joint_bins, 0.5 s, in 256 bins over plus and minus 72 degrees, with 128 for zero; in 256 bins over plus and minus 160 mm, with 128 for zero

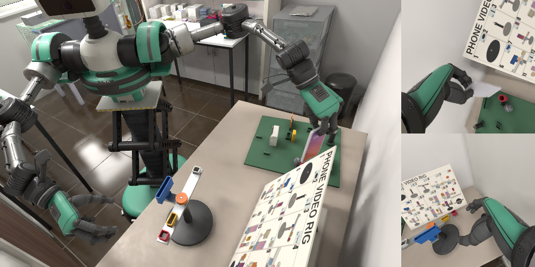R joints 82 8 -77 54 107 -40 23, 610 164 212, -31 70 -64, 92 40 -1, 72, tips 14 3 124, 24 90 126, 6 91 125, -10 40 66, -21 39 60. L joints 61 109 -58 88 78 -55 14, 364 719 251, -12 23 -96, -87 -49 -1, 3, tips 15 -38 123, 23 -57 125, 6 -57 125, -10 -42 56, -22 -42 51. Torso joints 269. Base. Camera 869 475 721, -72 -14 -68, -7 99 -12

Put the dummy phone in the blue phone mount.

128 128 128 128 128 128 128 192 128 128 128 128 128 128 128 128 128 128 128 128 128 128 128 135 132 129 141 149 130 94 0 128 128 128 128 128 128 128 128 128 128 128 128 128 128 128 128 128 128 128
